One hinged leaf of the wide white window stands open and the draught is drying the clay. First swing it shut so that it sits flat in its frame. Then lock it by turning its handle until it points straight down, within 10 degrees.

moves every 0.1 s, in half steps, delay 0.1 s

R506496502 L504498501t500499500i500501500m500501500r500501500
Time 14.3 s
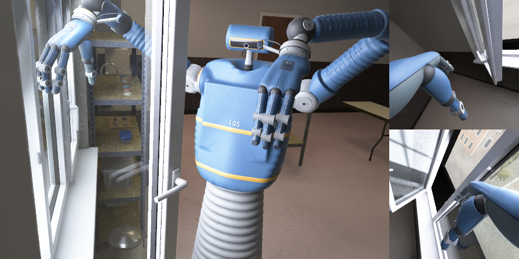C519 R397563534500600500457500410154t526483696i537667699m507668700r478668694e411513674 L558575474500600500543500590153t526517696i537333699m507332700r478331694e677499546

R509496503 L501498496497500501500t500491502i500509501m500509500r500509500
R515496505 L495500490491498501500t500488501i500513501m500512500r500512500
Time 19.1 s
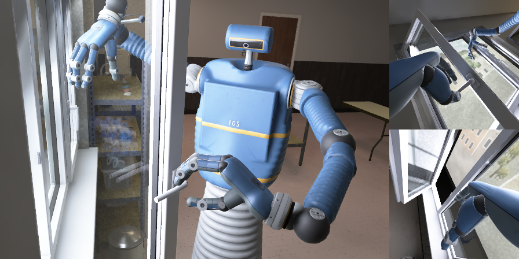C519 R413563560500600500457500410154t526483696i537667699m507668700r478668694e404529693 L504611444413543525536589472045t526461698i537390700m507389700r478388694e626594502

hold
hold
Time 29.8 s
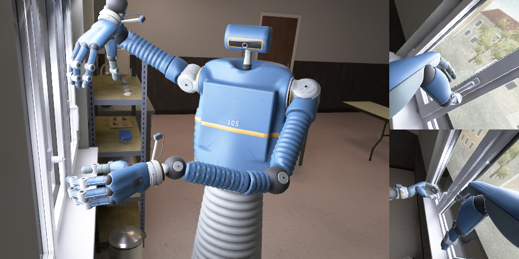C519 R413563560500600500457500410154t526483696i537667699m507668700r478668694e404528693 L418629486403511520519497598063t526470698i537380699m507381699r478380694e591647536

L573488491e560496472
L553490493e541494480
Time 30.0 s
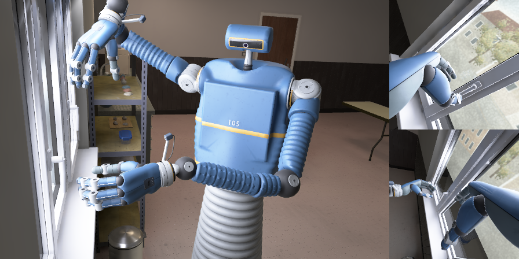C519 R413563560500600500457500410154t526483696i537667699m507668700r478668694e404528693 L425629485403511520519497598065t526471698i537380699m507380699r478379694e600648533

R501496503 L530492498e520492486
R504496501 L515492501e504488489
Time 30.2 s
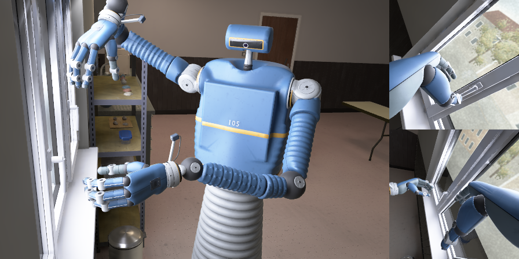C519 R413563561500600500457500410154t526483696i537667699m507668700r478668694e404528693 L431628484403511521520497598065t526471698i537380699m507380699r478379694e605648531

Le494488492
hold
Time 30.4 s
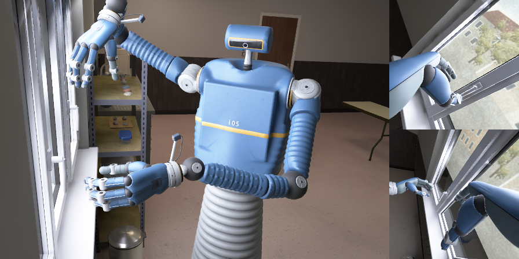C519 R413563561500600500457500410154t526483696i537667699m507668700r478668694e404528693 L431628484403511521521497598065t526471698i537380699m507380699r478379694e606648531

hold
hold
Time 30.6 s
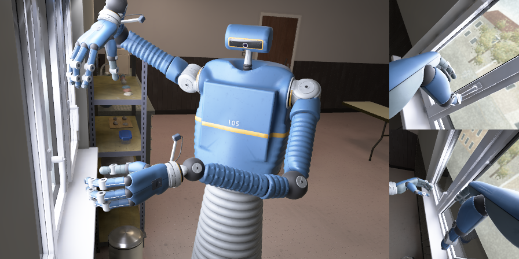C519 R413563560500600500457500410154t526483696i537667699m507668700r478668694e404528693 L431628484403511521521497598065t526471698i537380699m507380699r478379694e607648530

hold
L505494504
L507492504
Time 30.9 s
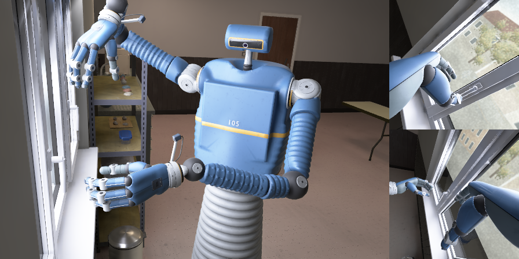C519 R413563560500600500457500410154t526483696i537667699m507668700r478668694e404528693 L431628484403511521521497598065t526471698i537380699m507380699r478379694e607648530

hold
hold
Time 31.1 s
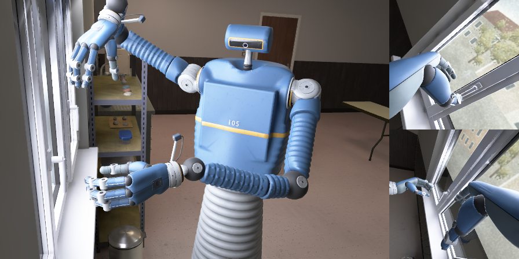C519 R413563560500600500457500410154t526483696i537667699m507668700r478668694e404528693 L432627484403511521521497598065t526471698i537380699m507380699r478379694e607648530

hold
hold
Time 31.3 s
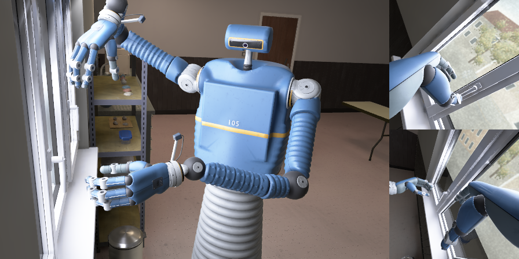C519 R413563561500600500457500410154t526483696i537667699m507668700r478668694e404528693 L432627484403511521521497598065t526471698i537380699m507380699r478379694e607648530

hold
hold
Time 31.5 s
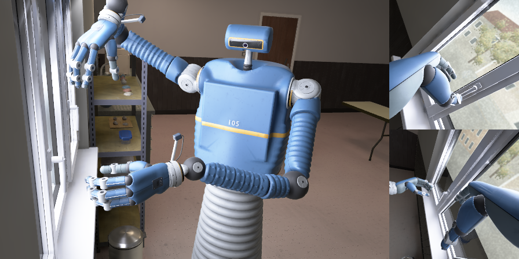C519 R413563561500600500457500410154t526483696i537667699m507668700r478668694e404528693 L432627484403511521521497598065t526471698i537380699m507380699r478379694e607648530

hold
hold
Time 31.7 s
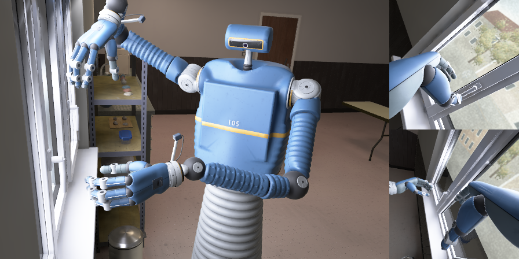C519 R413563560500600500457500410154t526483696i537667699m507668700r478668694e404528693 L432627484403511521521497598065t526471698i537380699m507380699r478379694e607648530

hold
hold
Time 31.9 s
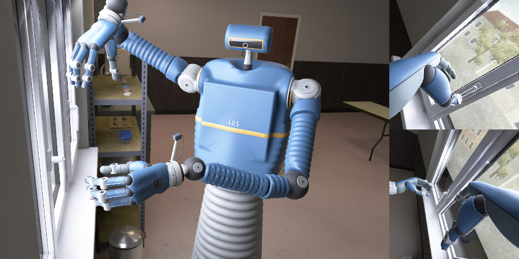C519 R413563560500600500457500410154t526483696i537667699m507668700r478668694e404528693 L432627484403511521521497598065t526471698i537380699m507380699r478379694e607648530

done
